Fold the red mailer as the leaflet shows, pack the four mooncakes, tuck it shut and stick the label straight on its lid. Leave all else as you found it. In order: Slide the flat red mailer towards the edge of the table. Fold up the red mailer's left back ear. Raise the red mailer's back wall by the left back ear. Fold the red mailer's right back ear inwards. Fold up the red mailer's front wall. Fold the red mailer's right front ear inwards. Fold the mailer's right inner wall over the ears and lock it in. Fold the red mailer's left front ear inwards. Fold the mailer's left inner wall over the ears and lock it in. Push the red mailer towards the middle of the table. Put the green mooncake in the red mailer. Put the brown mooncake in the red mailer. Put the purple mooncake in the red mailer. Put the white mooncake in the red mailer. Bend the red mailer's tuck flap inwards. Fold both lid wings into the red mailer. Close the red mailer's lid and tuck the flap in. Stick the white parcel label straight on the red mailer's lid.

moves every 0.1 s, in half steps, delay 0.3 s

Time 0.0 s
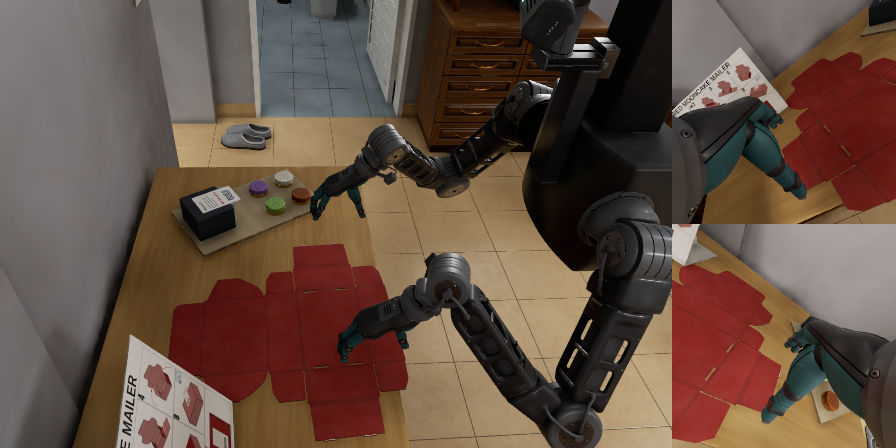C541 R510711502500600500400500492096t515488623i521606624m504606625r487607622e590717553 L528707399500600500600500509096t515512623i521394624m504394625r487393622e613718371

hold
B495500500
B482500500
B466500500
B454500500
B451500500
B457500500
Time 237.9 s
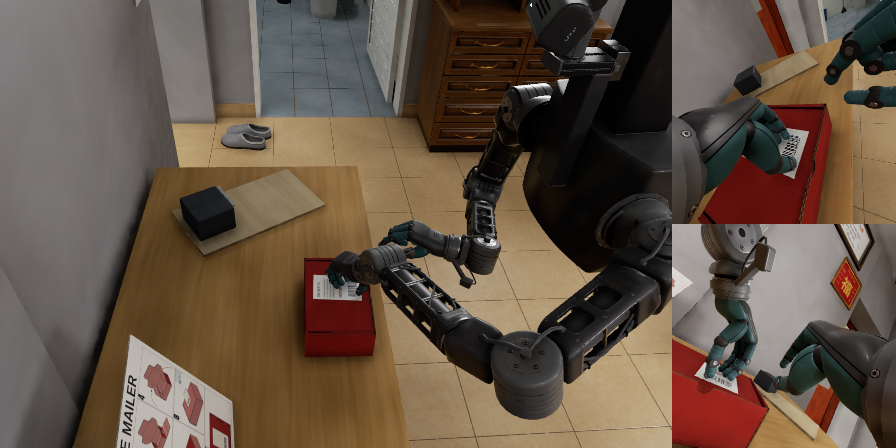C541 R539715476418554518447416511007t515531624i515563626m507544574r490540566e616725552 L519730459506599513568505427031t515477625i521431626m504430625r487430621e578666359

L498424472t499500499m500497499
Ri501500500 L497428445m500503500
L498446425t500496500m500505500e537464450
Ri500499500 L500458413t500498500
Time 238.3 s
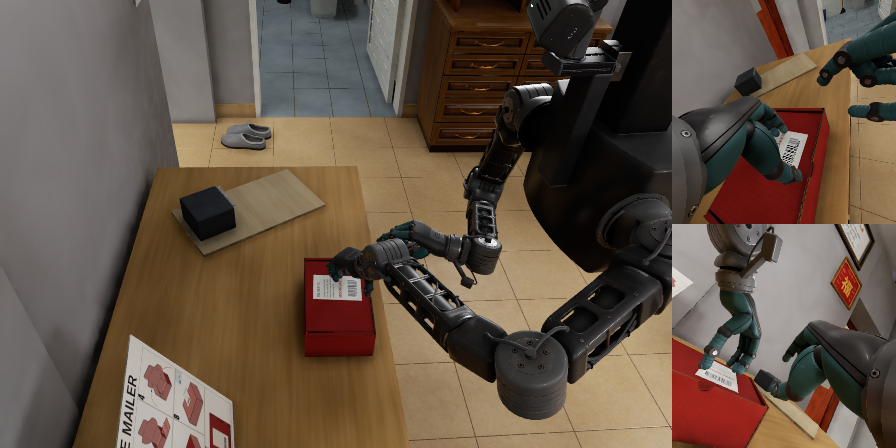C541 R539715476418554518447416510028t515517624i514578626m507544574r490540566e616725552 L520720456507599513568505427067t515495625i521416626m504410626r487416622e580661355

L500462411
L500464411
L498466412
L498470425
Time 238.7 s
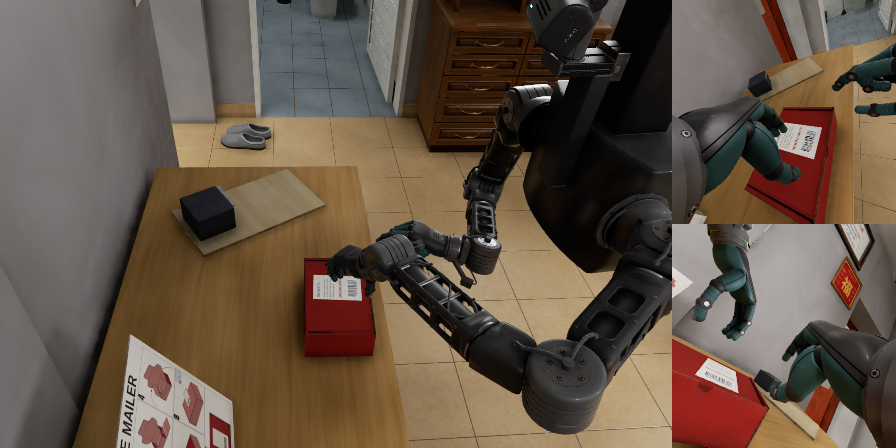C541 R539715476418554518447416510028t515517624i515577626m507544574r490540566e616725552 L520710438507599513568505427060t515491624i521416626m504415626r487415622e589656344

L500478445
L500488469
hold
hold
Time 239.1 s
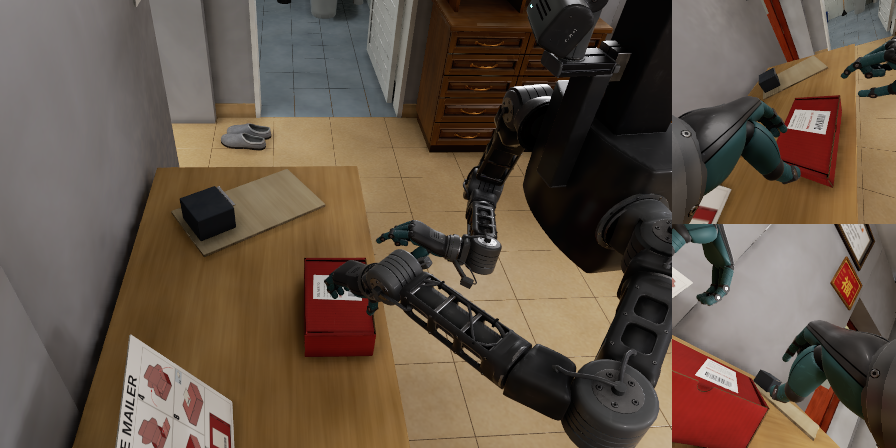C541 R539715476418554518447416511028t515517624i515577626m507544574r490540566e616725552 L520704424507599513568505427060t515491624i521416626m504415626r487415622e598654337

hold
hold
hold
hold
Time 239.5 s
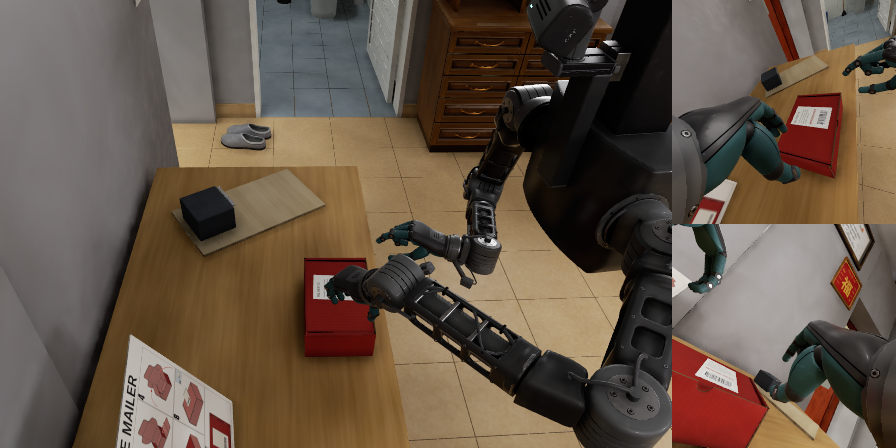C541 R539715476418554518447416511028t515517624i515577626m507544574r490540566e616725552 L520703421507599513568504427060t515491624i521416626m504415626r487415621e599654337

R497498500
hold
hold
hold
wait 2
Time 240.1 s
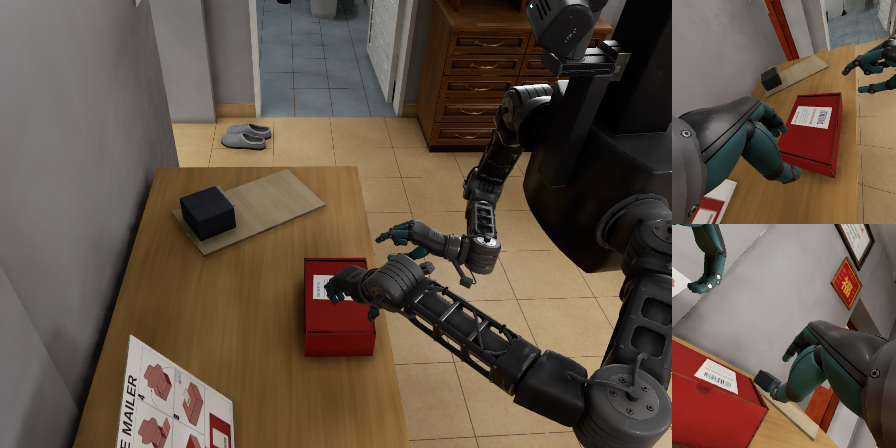C541 R539715476418554518447416511028t515517624i515577626m507544574r490540566e616725552 L520703421507599513568504427060t515491624i521416626m504415626r487415621e599654337

hold
hold
hold
hold
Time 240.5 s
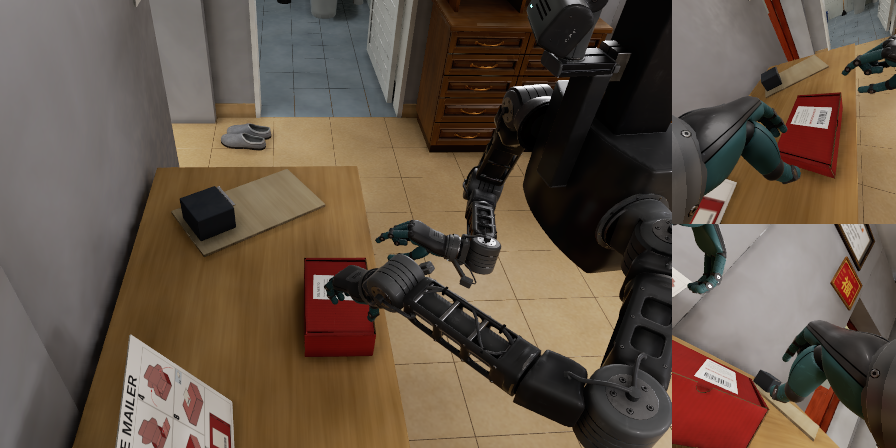C541 R539715476418554518447416511028t515517624i515577626m507544574r490540566e616725552 L520703421507599513568504427060t515491624i521416626m504415626r487415622e599654337

hold
hold
hold
hold
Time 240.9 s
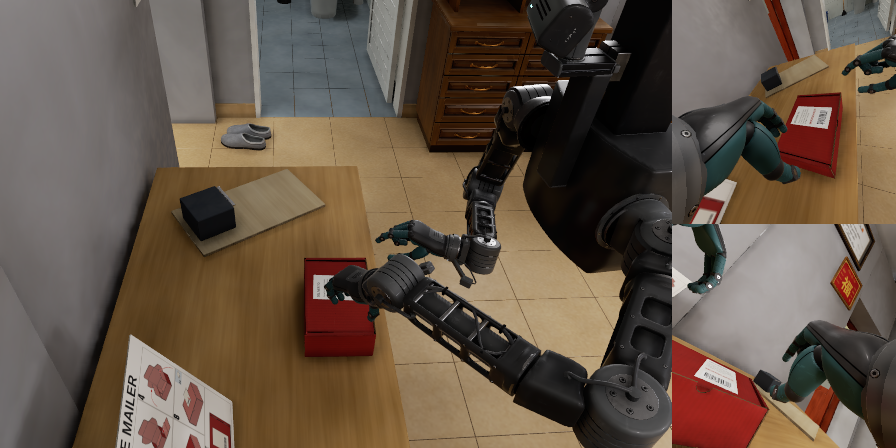C541 R539715476418554518447416511028t515517624i515577626m507544574r490540566e616725552 L520703421507599513568504427060t515491624i521416626m504415626r487415622e599654337

done
